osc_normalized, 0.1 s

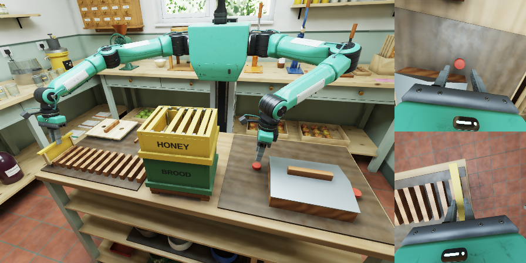R 739 -631 98, 24 0 -97, 0 -100 0, 17. L 611 266 92, 0 -10 -100, -100 0 0, 52. Camera 1273 218 587, -81 -25 -52, -28 96 -4

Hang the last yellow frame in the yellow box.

[-0.001, 0.010, 0.134, 0.000, 0.000, 0.000, 1.00, 0.000, 0.000, 0.000, 0.000, 0.000, 0.000, 0.06]
